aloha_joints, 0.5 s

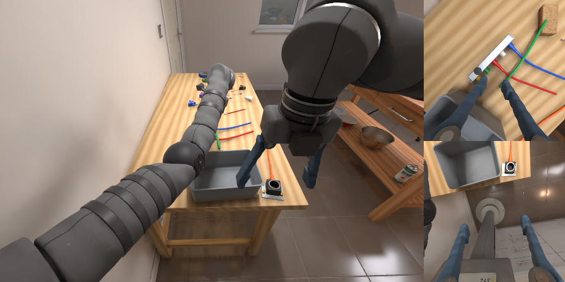R joints 106 33 -73 127 -108 127 -133, 327 -94 323, 0 0 -100, 12 -99 0, 124. L joints 69 -22 14 41 102 125 4, 732 92 145, 18 19 -97, 68 -74 -2, 36. Camera 103 10 614, 75 9 -66, 12 -99 0
[1.212, -0.392, 0.237, 0.712, 1.781, 2.182, 0.076, 0.29, 1.847, 0.584, -1.275, 2.221, -1.891, 2.213, -2.322, 1.00]

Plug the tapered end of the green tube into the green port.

[1.089, -0.331, -0.028, 0.725, 2.249, 1.891, -0.106, 0.29, 1.846, 0.584, -1.275, 2.221, -1.891, 2.212, -2.322, 1.00]
